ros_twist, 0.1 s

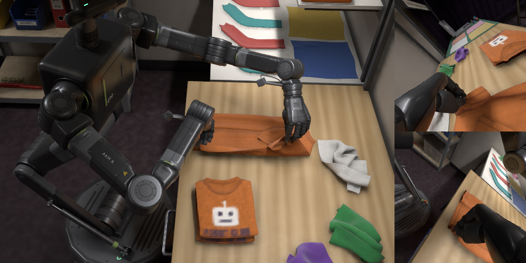R 349 39 845, 5 -17 -98, -27 95 -17, 0, tips 13 45 124, 22 50 126, 1 51 125, -12 47 122, -27 49 110. L 643 118 899, 5 -16 -99, -49 86 -16, 0, tips 15 -42 124, 23 -52 126, 5 -48 125, -12 -46 122, -28 -49 109. Base. Camera 695 -923 2009, -23 64 -74, 94 34 0

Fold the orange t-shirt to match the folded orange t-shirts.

right_twist: {linear: {x: 0.000, y: 0.000, z: 0.000}, angular: {x: 0.00, y: 0.00, z: 0.00}}
right_gripper: {position: 0.000}
right_thumb: {thumb_x: 0.000, thumb_y: 0.000, thumb_z: 0.000}
right_index: {index_x: 0.000, index_y: 0.000, index_z: 0.000}
right_middle: {middle_x: 0.000, middle_y: 0.000, middle_z: 0.000}
right_ring: {ring_x: 0.000, ring_y: 0.000, ring_z: 0.000}
right_little: {little_x: 0.000, little_y: 0.000, little_z: 0.000}
left_twist: {linear: {x: -0.007, y: 0.004, z: -0.005}, angular: {x: 0.00, y: 0.00, z: 0.00}}
left_gripper: {position: 0.000}
left_thumb: {thumb_x: 0.000, thumb_y: 0.000, thumb_z: 0.000}
left_index: {index_x: 0.000, index_y: 0.000, index_z: 0.000}
left_middle: {middle_x: 0.000, middle_y: 0.000, middle_z: 0.000}
left_ring: {ring_x: 0.000, ring_y: 0.000, ring_z: 0.000}
left_little: {little_x: 0.000, little_y: 0.000, little_z: 0.000}
cmd_vel: {linear: {x: 0.000, y: 0.000}, angular: {z: 0.00}}
